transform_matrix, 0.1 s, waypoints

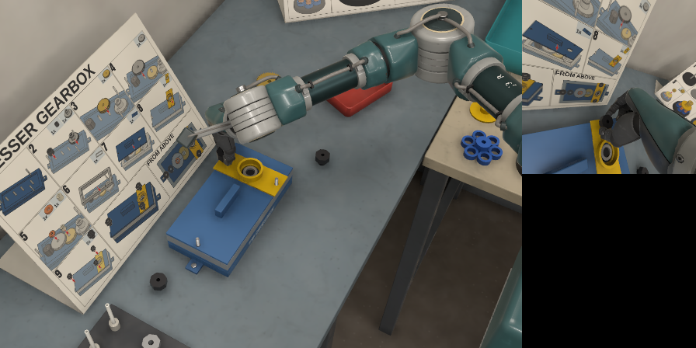R 622 -168 77, -1 0 -100, 80 -60 -1, 11, tips 16 28 124, 15 64 125, 7 44 71, -10 40 63, -21 40 56. Base. Camera 171 486 1043, 30 -53 -79, -87 -50 0
matrix: 0.598 0.801 -0.007 0.622 0.801 -0.598 -0.001 -0.168 -0.005 -0.005 -1.000 0.077; gripper: 0.011; thumb: 0.016 0.028 0.124; index: 0.015 0.064 0.125; middle: 0.007 0.044 0.071; ring: -0.010 0.040 0.063; little: -0.021 0.040 0.056
base: 0.000 0.000 0.000

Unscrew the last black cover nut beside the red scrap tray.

matrix: -0.185 0.983 0.002 0.623 0.983 0.185 -0.001 -0.168 -0.001 0.002 -1.000 0.078; gripper: 0.000; thumb: 0.016 0.041 0.121; index: 0.017 0.051 0.122; middle: 0.007 0.044 0.067; ring: -0.010 0.040 0.059; little: -0.020 0.041 0.055
